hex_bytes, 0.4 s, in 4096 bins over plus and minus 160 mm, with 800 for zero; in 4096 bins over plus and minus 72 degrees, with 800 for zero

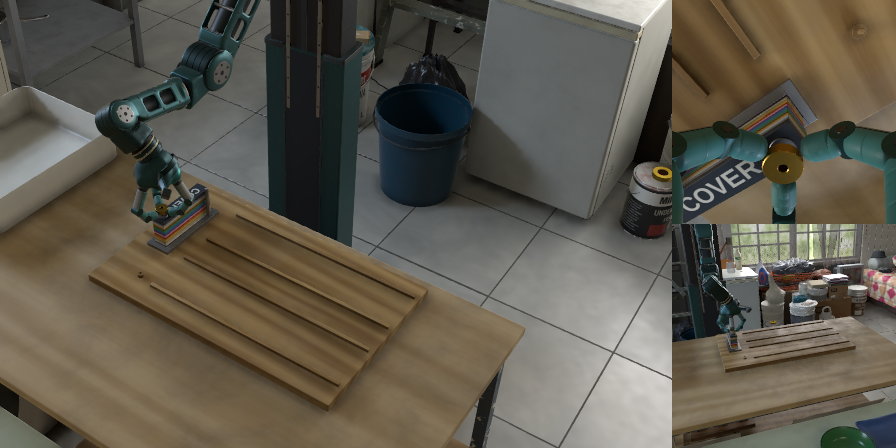R -334 1223 1499, 1 100 0, -99 1 15, 28, tips 0 -22 137, 19 11 136, -19 11 136. Base. Camera 1326, 2 64 77, 100 -3 0

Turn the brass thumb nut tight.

7F97FC7F88007FD952DB78008137F37E67EC7F280C7F07FB800800800
